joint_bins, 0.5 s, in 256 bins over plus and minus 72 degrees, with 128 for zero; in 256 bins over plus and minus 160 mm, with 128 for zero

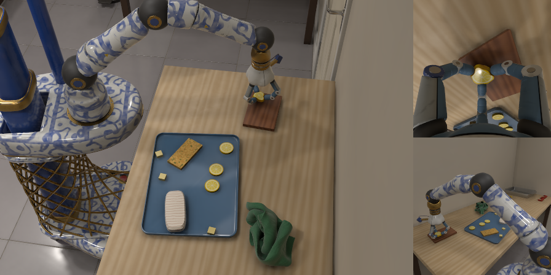R joints -2 45 -4 70 3 65 74, 637 -7 29, 1 0 -100, 23 -97 0, 33, tips 0 -24 133, 22 12 133, -21 12 133. Torso joints 468. Base. Camera 466 -1212 1274, -1 64 -77, 100 -3 -3

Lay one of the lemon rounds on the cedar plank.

127 130 128 128 128 127 129 53 128 127 128 128 128 128 128 128 128 128 128 128 128
